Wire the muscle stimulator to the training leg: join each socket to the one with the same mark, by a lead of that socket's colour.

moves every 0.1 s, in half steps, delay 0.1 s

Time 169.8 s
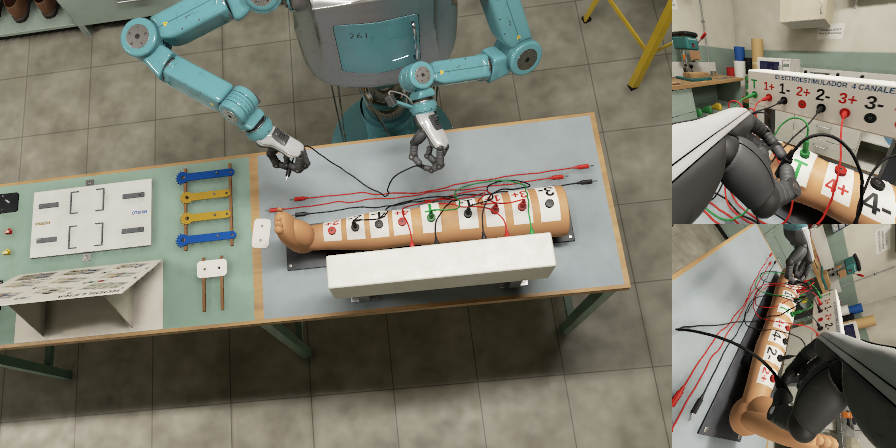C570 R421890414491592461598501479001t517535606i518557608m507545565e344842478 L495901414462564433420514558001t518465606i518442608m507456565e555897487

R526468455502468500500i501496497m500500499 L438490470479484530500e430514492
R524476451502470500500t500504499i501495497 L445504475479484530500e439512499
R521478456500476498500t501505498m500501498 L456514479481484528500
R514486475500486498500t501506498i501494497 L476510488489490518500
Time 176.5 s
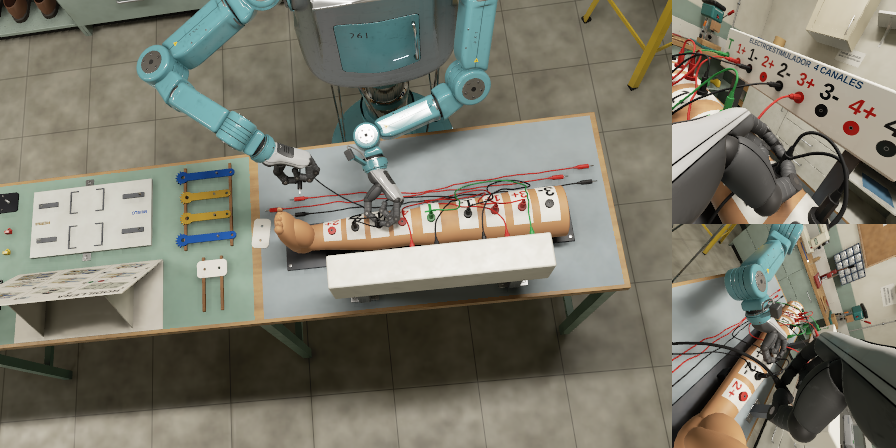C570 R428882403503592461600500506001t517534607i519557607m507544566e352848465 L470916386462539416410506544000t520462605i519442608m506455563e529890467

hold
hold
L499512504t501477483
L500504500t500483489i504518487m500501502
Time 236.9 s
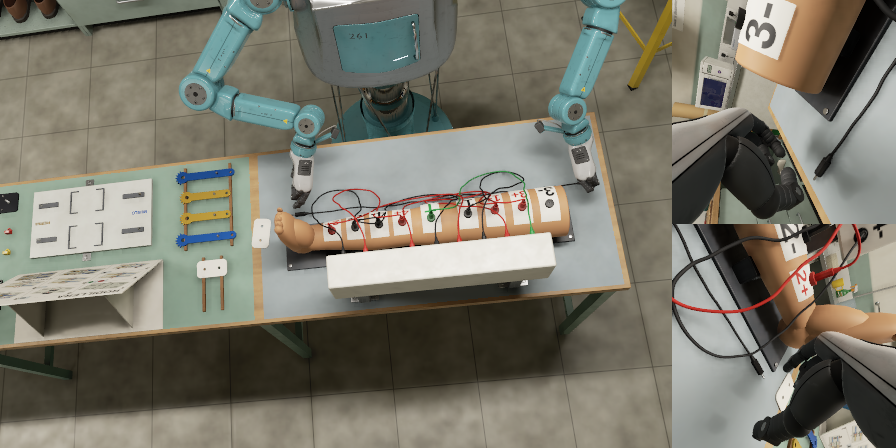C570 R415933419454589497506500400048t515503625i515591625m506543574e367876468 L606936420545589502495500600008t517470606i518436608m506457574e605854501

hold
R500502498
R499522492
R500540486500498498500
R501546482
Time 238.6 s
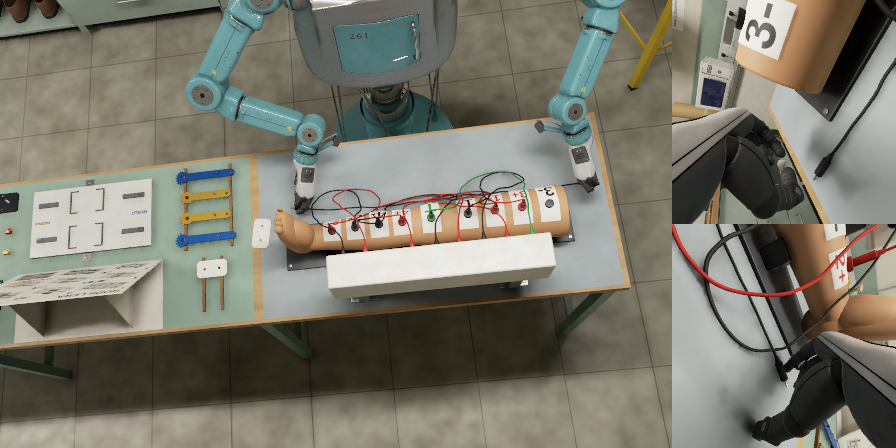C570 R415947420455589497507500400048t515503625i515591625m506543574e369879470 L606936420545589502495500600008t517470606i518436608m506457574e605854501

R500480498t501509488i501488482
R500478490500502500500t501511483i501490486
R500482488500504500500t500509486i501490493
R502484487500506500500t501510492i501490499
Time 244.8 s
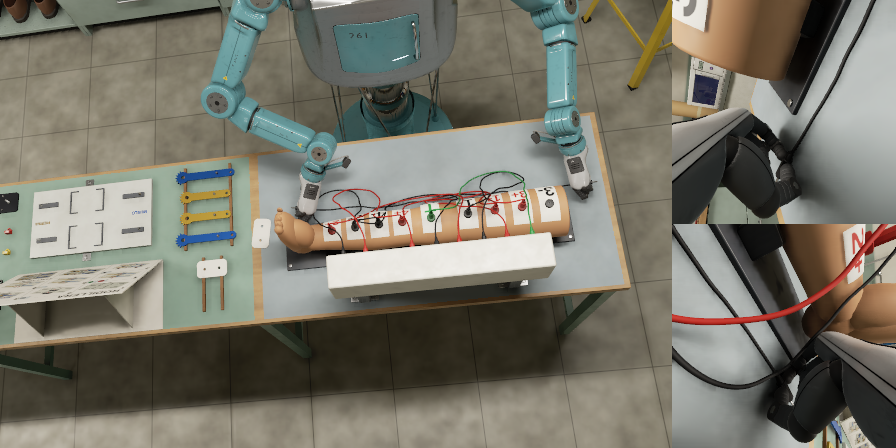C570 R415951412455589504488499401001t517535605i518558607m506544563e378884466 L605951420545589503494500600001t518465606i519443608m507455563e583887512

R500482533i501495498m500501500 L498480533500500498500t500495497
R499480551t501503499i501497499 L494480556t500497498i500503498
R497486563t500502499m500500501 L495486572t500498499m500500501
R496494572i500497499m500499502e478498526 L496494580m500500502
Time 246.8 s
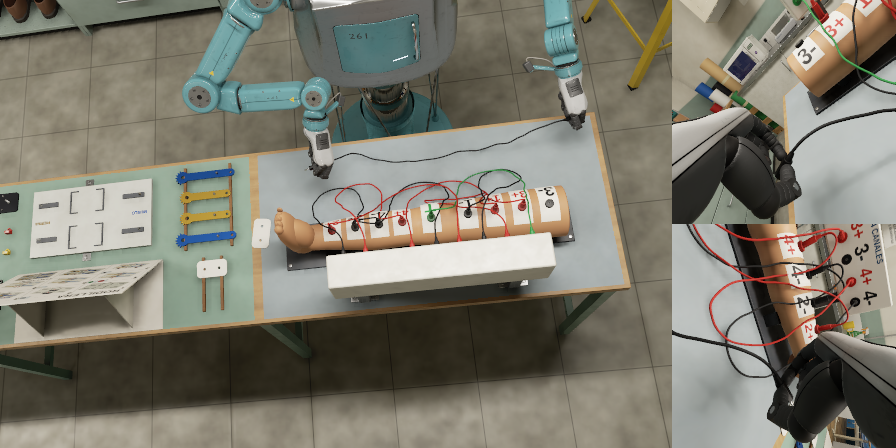C570 R431923429459590487537504407001t517535606i518558608m506544565e368876466 L595926453508598484468518593002t518466606i519443607m507455565e580870555

R552446450500464498500e514470453 L491460463481484530500
R554446448500462498500e514466453 L491460461481482530500
R553448444500462498500e514466455 L491462461481482530500
R550450440502464498500t500503499 L491464461479484528500
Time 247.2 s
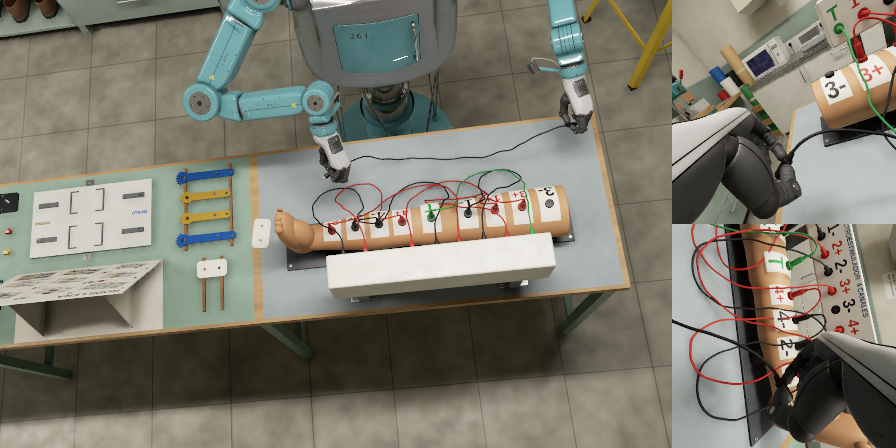C570 R443911419465591476561503421001t517535606i518558608m506544565e372870456 L592917445490595469452522585002t518466606i519443607m507455565e579873553

R548452439502464498500 L491466461479484528500
R548452439502464498500 L491466461481484530500
R550454440501462496500i501496498 L491468461481484530500
R548456441499462496500t501504499m500500499 L491470461481484530500
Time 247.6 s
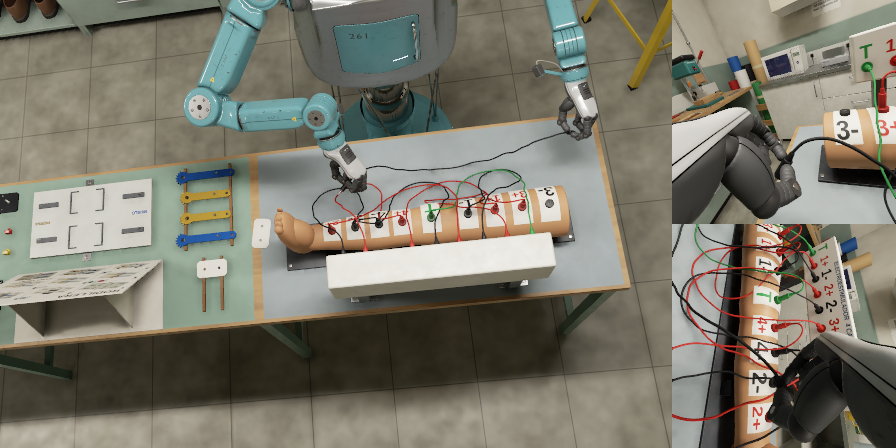C570 R455899404475591468582503443001t517535606i518558608m506544565e377861445 L589908435473584452436522573002t518466606i519443607m507455565e575881547

R549458443500462498500t501505498i501495497m500500498 L489470461479484530500
R547458445500464498500 L489472463479482530500
R547460447500464498500t500506497i501494497 L491474463481482530500
R547462447500462498500 L491476463481484528500
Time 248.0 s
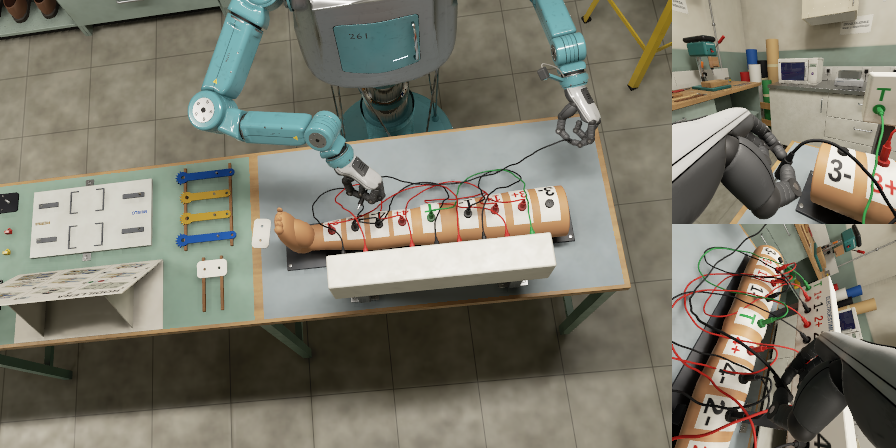C570 R465891393484592463593502464001t518535606i518558608m506544564e381856440 L587903427464570438424517563002t518466606i519443607m507455565e570888542

R545466443500462498500m500501499 L489478463481484528500
R540470442500462498500 L491482463481484530500
R530478442500464498500 L494492465481484530500
R523486445500468498500 L494502468481484528500
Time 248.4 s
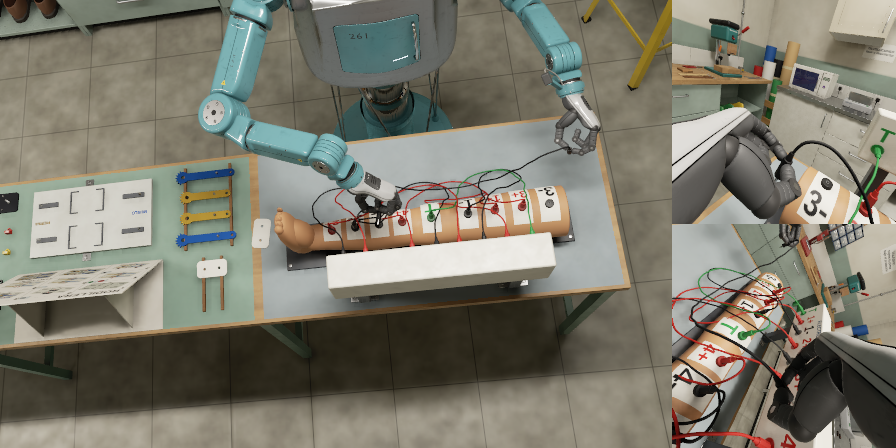C570 R475884381496592461600501491001t517535606i519558608m506545563e391850433 L585897418459552425415508551002t518466606i519443607m507455565e562896534

R512494465500480498500 L497504480487488519500
R504498487
hold
Rt501503498i501496498
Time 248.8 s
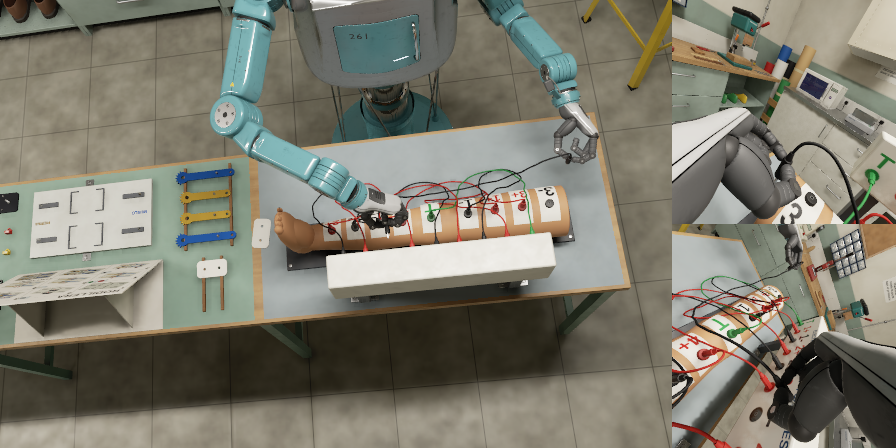C570 R478882373503592461600500506001t517535606i519558608m506545563e397848431 L584897413460539417410500544002t518466606i519443607m507455565e554900528

Rt500502499i500497499m500499501 L500500500
Rm500499502
Rt500503499
R498502500m500500502
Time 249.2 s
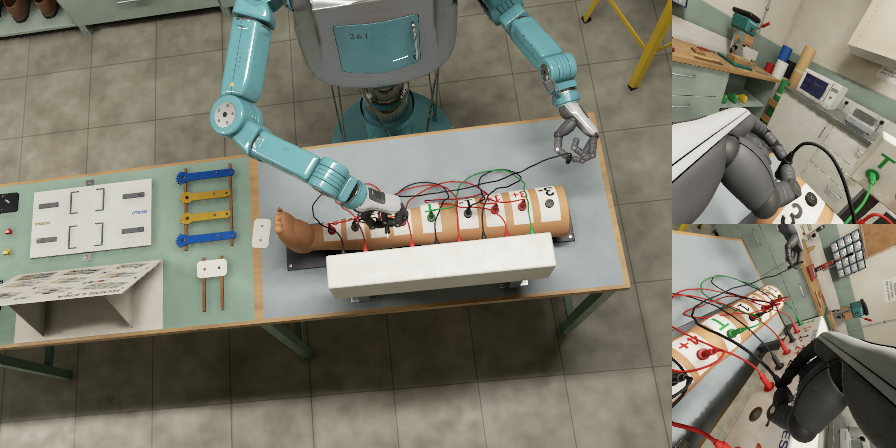C570 R478882373503592461600500506001t517535606i518557608m506545563e397848431 L584897413460539417410500544002t518466606i519443607m507455565e554900528

hold
hold
hold
R500520498502498502500 L485494474
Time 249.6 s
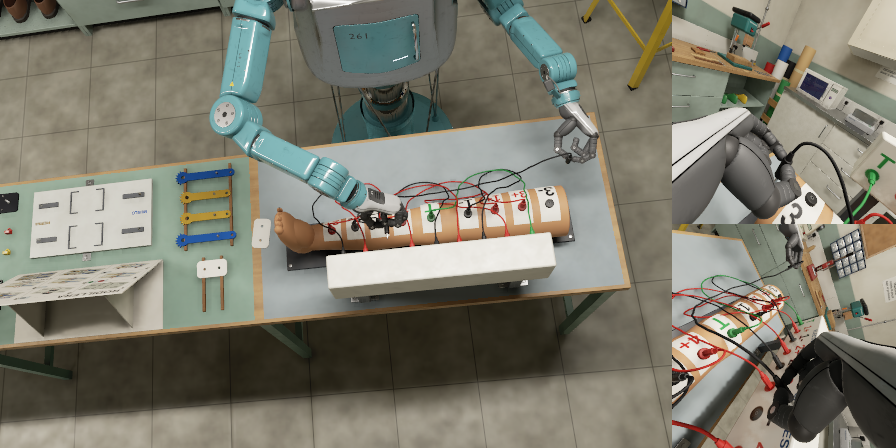C570 R478882373503592461600500506001t517535606i518558608m506545565e397848431 L584897413460539417410500544002t518466606i519443607m507455565e554900528

R497540496506498501500 L470488446498500500500e496510452
R495552493508498501500 L459486430498500498500e498510441
R495550493506498501500 L459488430e500506441
R497546496506498501500 L466510443e498504456
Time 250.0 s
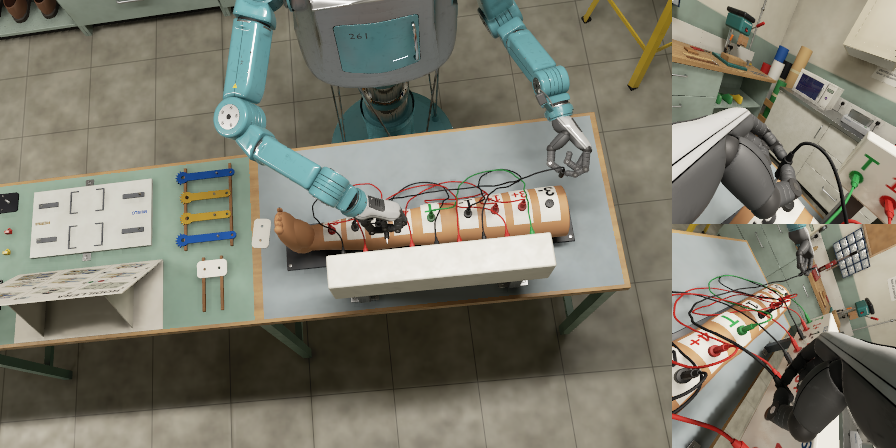C570 R477891373503594465600500508001t517535606i518558608m506545565e398851431 L578895402460539417410501544002t518466606i519443607m507455565e553901520

R497542496506498501500 L476536458498500500500e500502476
R497536496 L486546476e505500495
R497528496504498499500 L495540493
R500514498502498500500 L500524500
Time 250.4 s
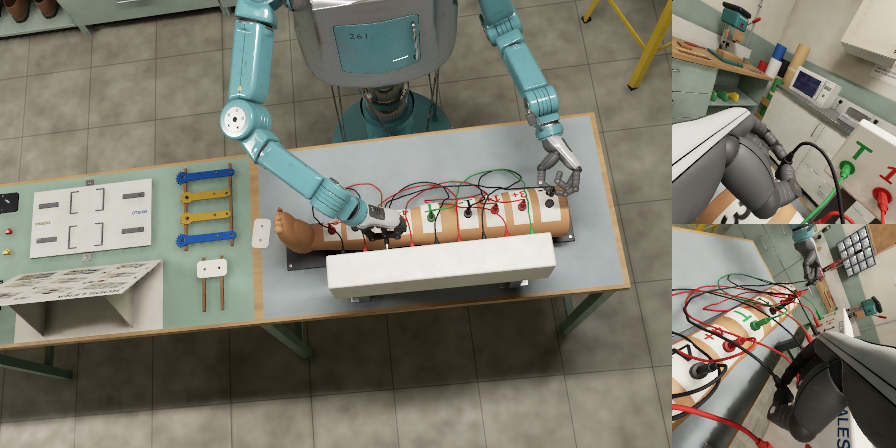C570 R477900372503595469600500509001t517535606i518558608m506545565e401855432 L573902394460538417410502544002t518466606i519443607m507455565e554902514

hold
R500500500
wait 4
R500498500
hold
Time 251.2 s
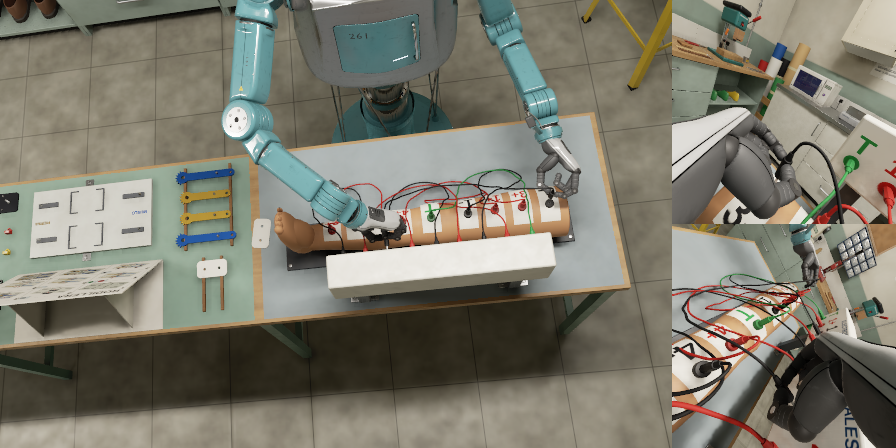C570 R477900372503595469600500510001t517535606i518558608m506545565e402855432 L573903394460538417410502544002t518466606i519443607m507455565e554902514

hold
hold
R505504493 L500508500502500498500
R508506486498502500500 L502514498
R508506486 L504516497
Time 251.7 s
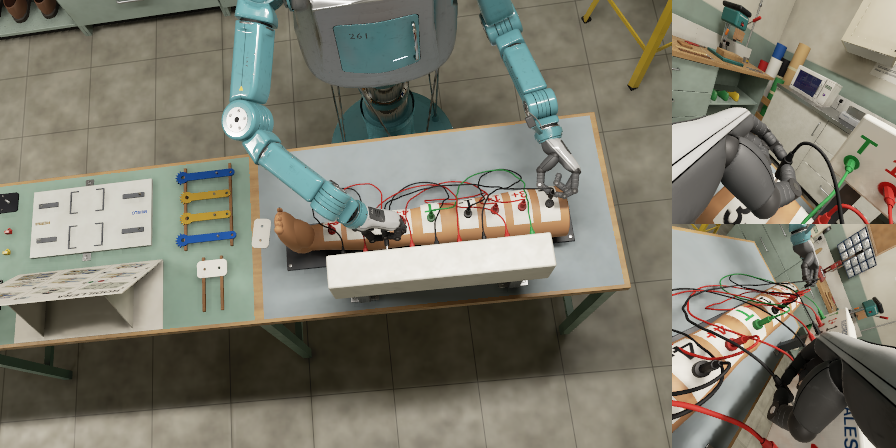C570 R477901371503595469600500510001t517535606i518558608m506545565e402855432 L573904394460539417410502544002t518466606i519443607m507455565e553902515

R506504489 L503512495
R504504489 L501510496
R504504489 L501510496
R502502489 L500510498
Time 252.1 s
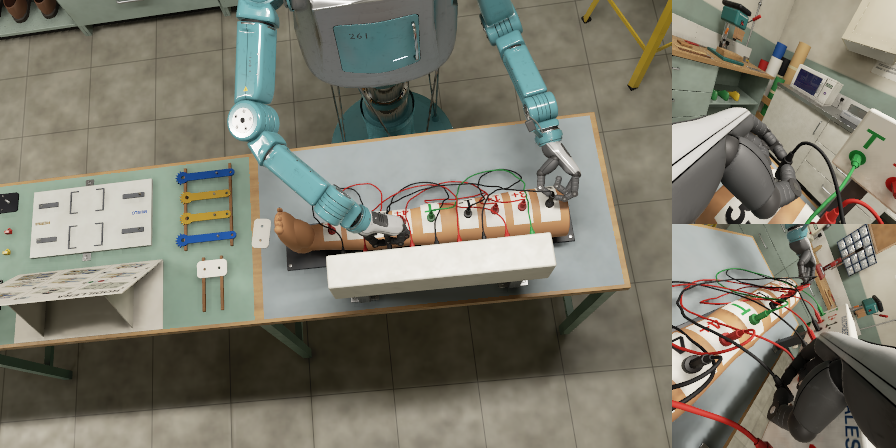C570 R478902369502595468600500509001t517535606i518558608m506545565e406855431 L574907394460539417410502544002t518466606i519443607m507455565e554902514

R500498490 L500510500
hold
R499500496i501497498
Ri501496498 Lt499497499i501504498
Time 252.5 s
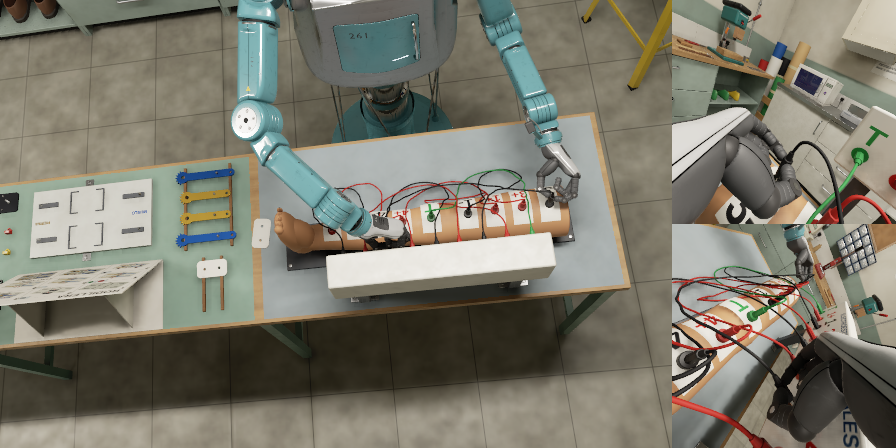C570 R479902367502595468600500509001t518535606i518557608m506545565e407854431 L574908394460539417410502544002t518466606i519443607m507455565e553902514

Rt500504498i501495497m500500499 Lm500500499
Rt500507497i501493496 Lt499494498i501506497
Rt501515492i503487491m500499500 L498504500t501487493i503512492m500501500
R497502496t503523486i505480485 Lt502478487i504519486
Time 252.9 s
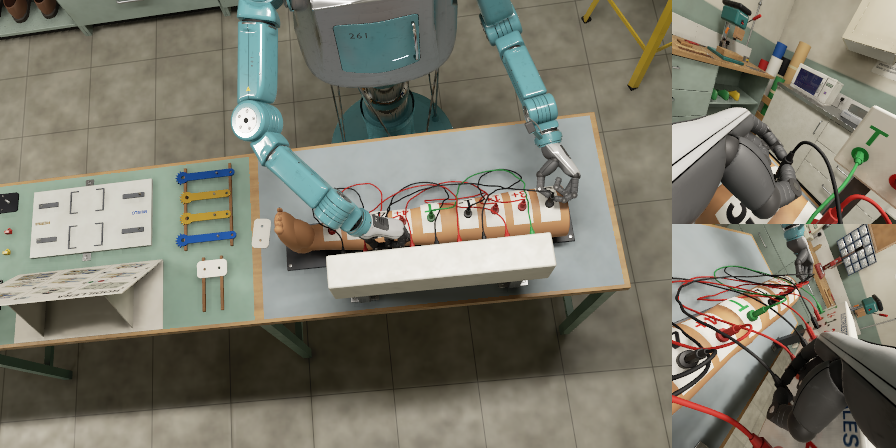C570 R479902367502595468600500509001t518535606i519557608m506545565e407854431 L574908394460539417410502544002t518466606i519443607m507455565e553902514

Rt503525483i505477483m500500499 Lt503475484i505522483m500500499
Lt503474483
R499500494t503525482i506477482m500501498 L498506498i505523482m500499498
R499500492i505477482 L498508500i505523482
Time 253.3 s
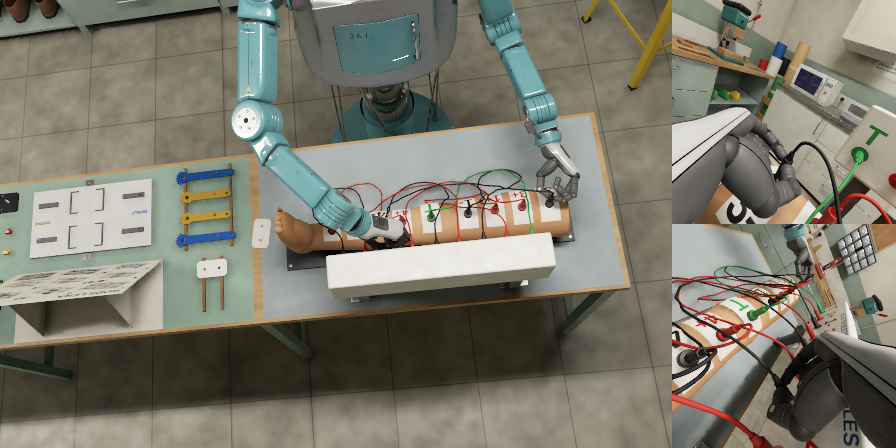C570 R478902367502595468600500509000t518535607i519557608m506544564e407854431 L574908394460539417410502544001t518465607i519443607m507456564e553902514

R498500488 L498512500
R497500484 L498518500
R497498482 L498520500
R497496480 L496522503502502500500
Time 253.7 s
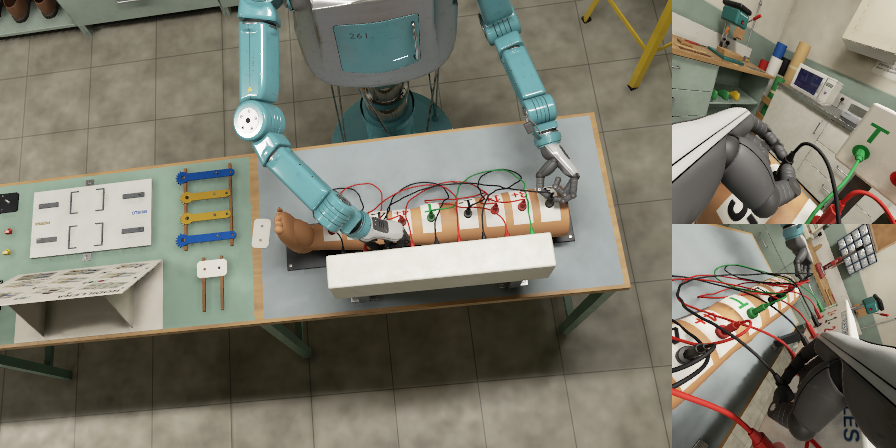C570 R478902366502595469600501509000t518537606i519557608m506545563e409854431 L573909394460538417410503544001t518465607i519443608m507455563e553902514

R496496476 L496528501
R495496474 L494532503
R496496478 L496530503
R496496478498502498500 L496524501
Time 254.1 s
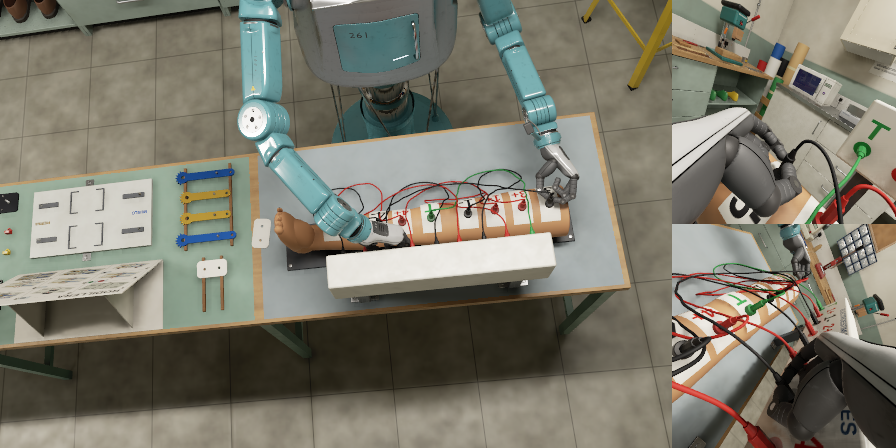C570 R478902364502595469600501510000t519537605i519557608m506545563e412853430 L573911394460538417411504545000t520464607i519442608m507455563e553902515

L496522501
Li505525479
hold
hold
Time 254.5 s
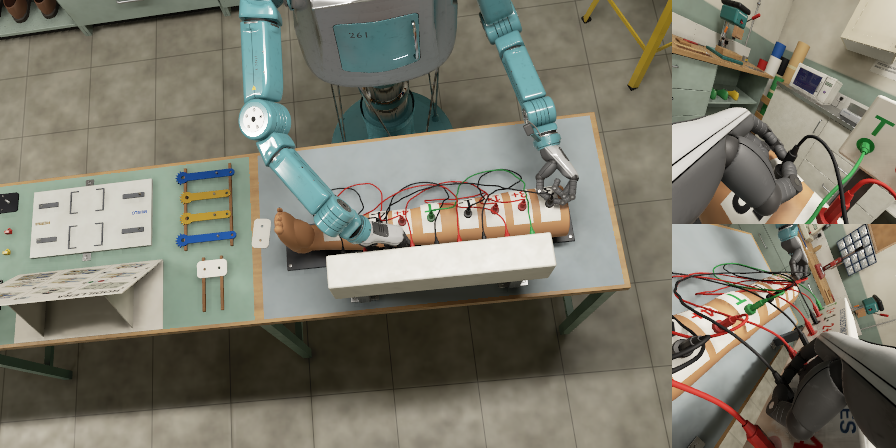C570 R478902364503595469600500510000t520538605i519557608m506545563e412853430 L574913394460539417411503545000t520464607i519442609m507455563e553902515

L496516501
R496496478 L496518501
R496498476 L494522501
L494524499
R494498477 L492524501
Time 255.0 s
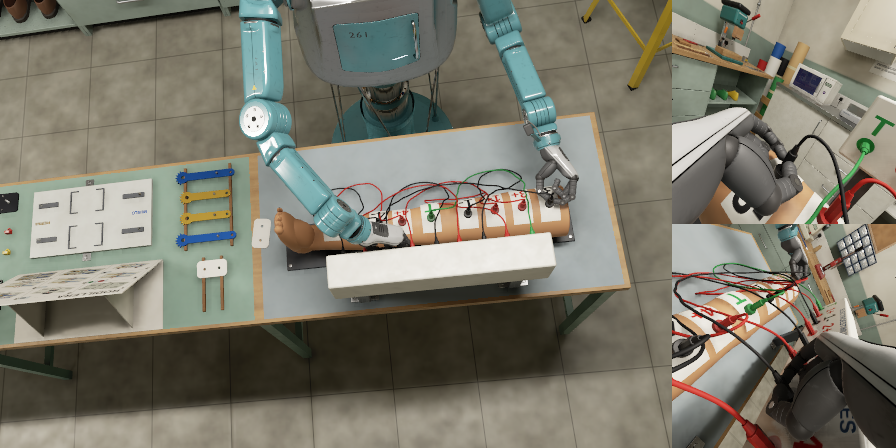C570 R478902363503595469600500510000t521538605i519557608m506545563e413853430 L574913394460538417411504545000t520464607i519442609m507455563e553902515

R494496477 L492524503
Lt501476481i505524481
R494494477 L494524503
hold
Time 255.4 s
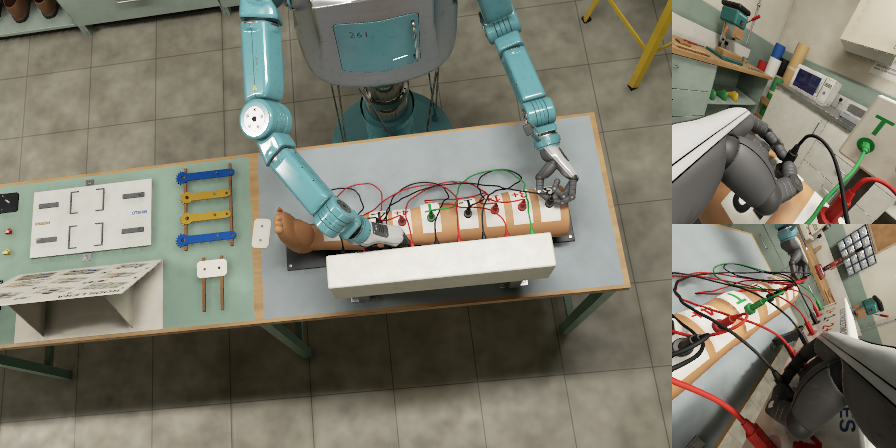C570 R478902363503595469599500510000t521538605i519558608m506545563e413853430 L574913394460538416411504545000t521463607i519442609m507455563e553902515

R496496476
hold
hold
R498498486t500518489i504481487 L498514500t500481487i504520487
R501500496t500506497i501493497 L502506498t500493496i501508496
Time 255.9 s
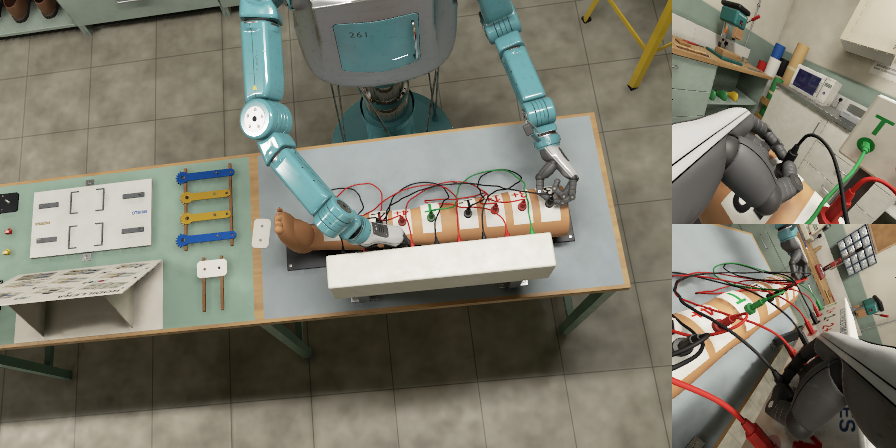C570 R478902363503595469599500510000t521538605i519557608m506545563e413853430 L574913394460538417411504545000t521463607i519442609m507455563e553902515

R502502498t500499500i501500500 L502504498t500501500i500499500
R502502498t500499500i500501500 Lt500501500
Rt500499500i500502500 Lt500502500i500497500
R500502498t500498500i499502499 L502500500t500503500i500497500
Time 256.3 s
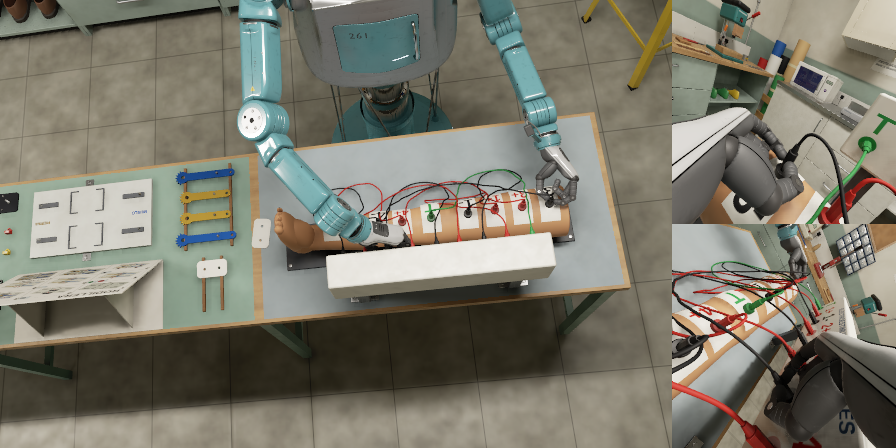C570 R479902363503595468600500509001t521535605i519559608m506545563e411854430 L574913394460539417411503545002t521465607i519441609m507455563e554902515

R500492500t500495501i499506500m500500502 L505498507t500506500i500494500m500500502
R501480504t498492501i499507499m500500503e491486495 L509496519t498508500i499494500m500501505
R499466508t497494502i499505500m500499509e483480495 L516490532t497505499i499496499m500500506
R497456517t497497501m500500509 L520484541t497502499m500500506
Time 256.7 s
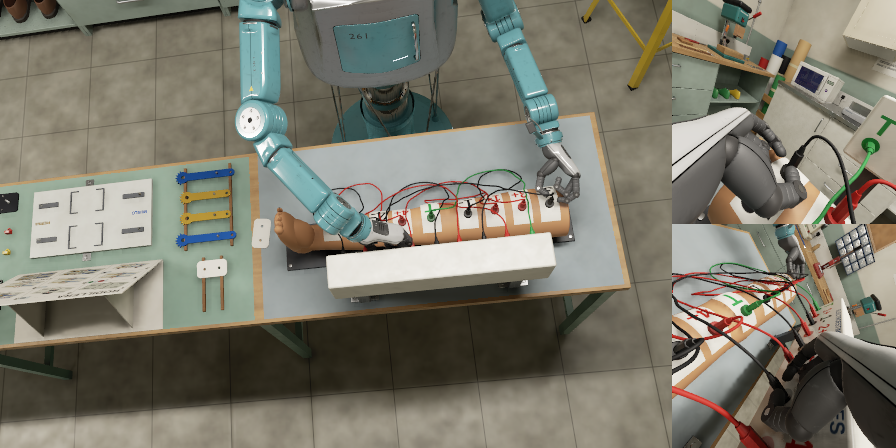C570 R479898364503595468600500509011t520528606i518566608m506544567e409851430 L576912398460539417411502545012t519472607i518435608m507456567e555901519

R492454536t498500500 L521474549m500500506
R485456555m500500503 L520464553
R470466570 L518464566m500501503
R459478580t499497500i499503500m500499501 L516470578t499503500i499497500
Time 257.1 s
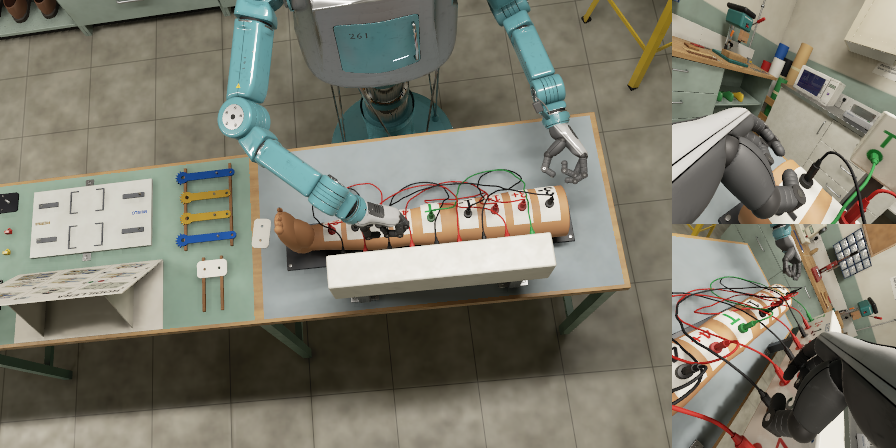C570 R475889374503595468600500509012t518528606i518566608m506544574e397850431 L580906410460539417411502545012t518472606i518434608m507456573e560897530

R452488584t499492500i499508500 L513478583t499508500i499491500
R451496580t498487503i498513502 L510482581t498512503i498487502
R457498567t497486507i498514506 L508486568t497514507i498486507e511458571
R466498551t498491506 L507490552e509464553
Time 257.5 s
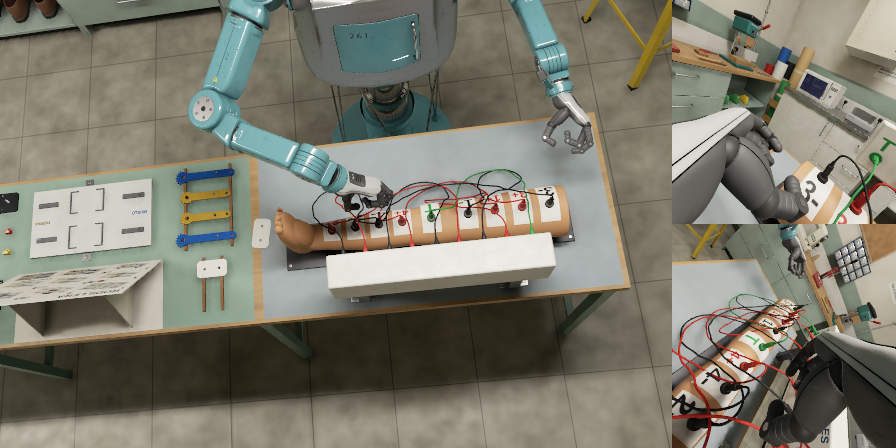C570 R466887389503595467600500508026t516518608i516576609m506543574e383851437 L582902425460539417410502545026t516481608i516424609m507457574e561891544

R483498527t499495504 L505494528e505480530
R495500509t499498501i500501501 Le502494510
Rt500499501
Lt501500500
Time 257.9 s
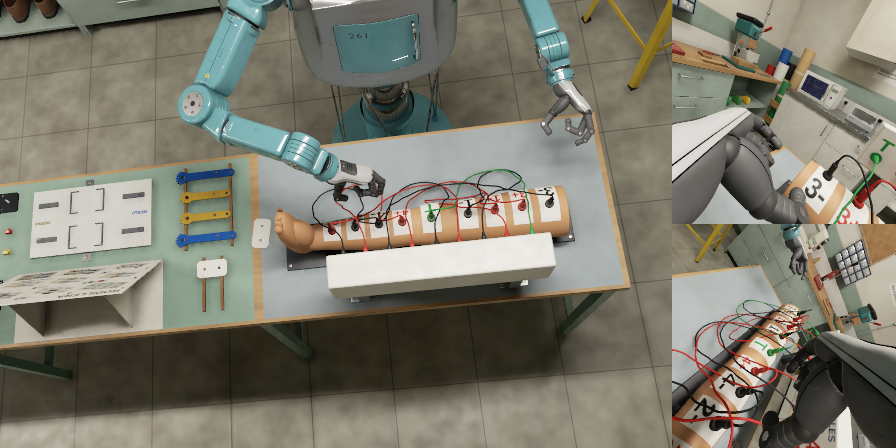C570 R463887394503595468600500509037t514511613i515583614m506543574e377851440 L583901430460539417411502545037t514489613i515417615m507457574e563886551

R497500507
R485500531e474494515
R470500560e453492531
R460500582
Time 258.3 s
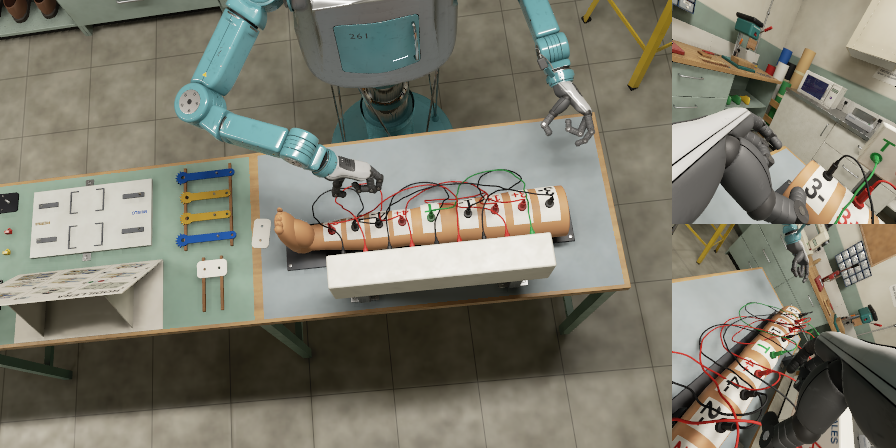C570 R461887399503595468600500509037t515511614i515583614m506543574e375851441 L583901430460539417411502545037t515489613i515417615m507457574e563886551

R459500589
R463502580
R470502562
R484500533
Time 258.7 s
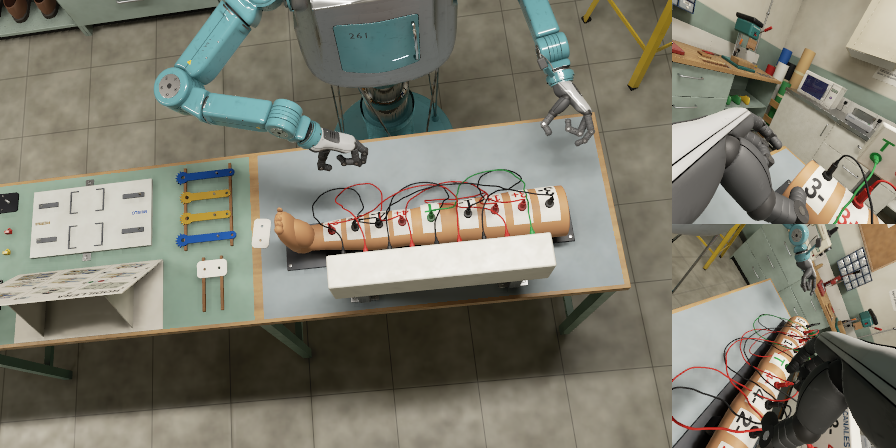C570 R452887417503595468600500509037t515511614i515583614m506543574e360849453 L583901430460539417411502545037t515489613i515417615m507457574e563886551

R496500511
hold
hold
hold
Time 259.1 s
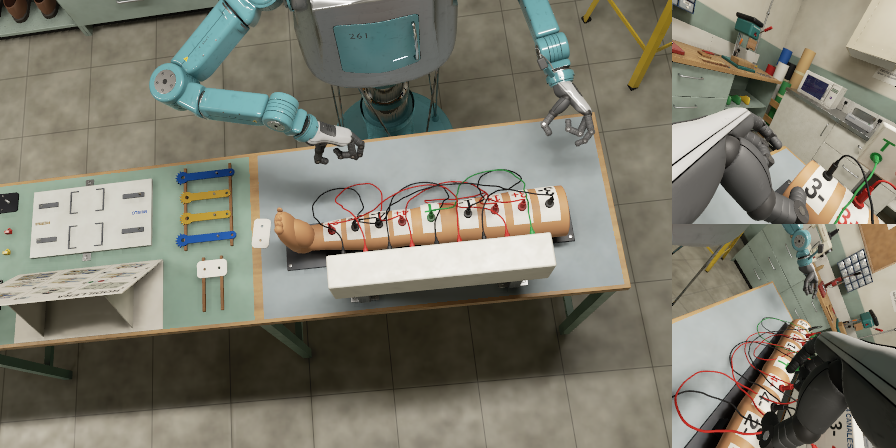C570 R451887419503595468600500509037t515511614i515583614m506543574e360849454 L583901430460539417411502545037t515489613i515417615m507457574e563886551

hold
hold
hold
hold
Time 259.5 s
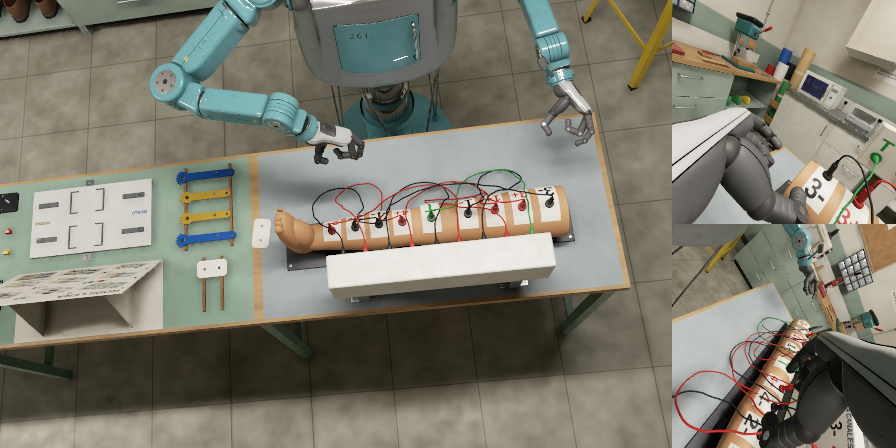C570 R451887419503595468600500509037t515511614i515583614m506543574e360849454 L583901430460539417411502545037t515489613i515417615m507457574e563886551

hold
hold
hold
hold
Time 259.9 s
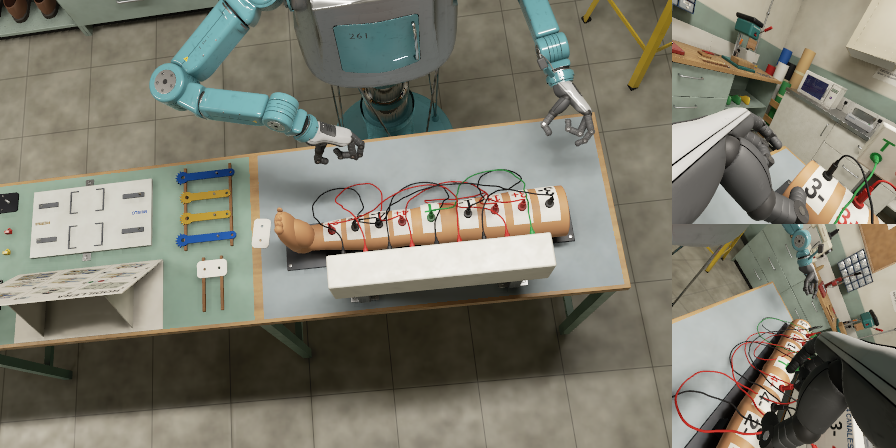C570 R451887419503595468600500509037t515511614i515583614m506543574e360849454 L583901430460539417411502545037t515489613i515417615m507457574e563886551

done
